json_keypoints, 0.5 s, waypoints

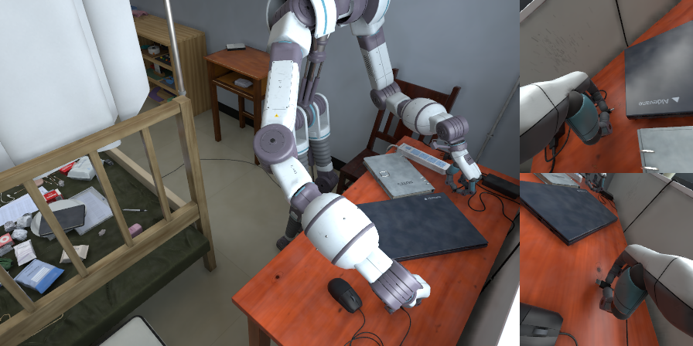R 686 -516 437, 0 -1 -100, 38 92 -1, 2, tips 24 42 133, 27 73 135, 9 55 80. L 628 88 435, 1 0 -100, -98 20 -1, 0, tips 24 -46 132, 27 -70 135, 8 -55 79. Base. Camera 729 -1124 1323, -53 55 -64, 72 69 -1
{"right": {"points": [686.8, -515.0, 556.8, 682.1, -526.1, 436.9, 690.3, -506.2, 436.7], "thumb": [23.8, 41.7, 133.1], "index": [26.9, 72.6, 135.4], "middle": [8.6, 54.7, 79.6]}, "left": {"points": [626.6, 88.2, 554.9, 617.7, 90.0, 434.8, 637.4, 86.1, 435.0], "thumb": [24.3, -46.5, 132.0], "index": [27.3, -69.8, 134.7], "middle": [8.4, -55.3, 79.0]}, "base": [0.0, 0.0, 0.000]}

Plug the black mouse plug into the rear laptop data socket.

{"right": {"points": [646.4, -494.3, 561.0, 640.3, -500.8, 440.9, 654.1, -486.2, 441.1], "thumb": [25.0, 50.1, 129.6], "index": [28.8, 63.7, 131.3], "middle": [8.6, 55.4, 78.5]}, "left": {"points": [705.2, 37.4, 558.8, 697.9, 38.3, 438.6, 716.6, 31.0, 439.1], "thumb": [24.8, -52.5, 129.3], "index": [28.3, -63.5, 131.5], "middle": [8.4, -55.4, 79.8]}, "base": [-0.2, 0.1, 0.000]}
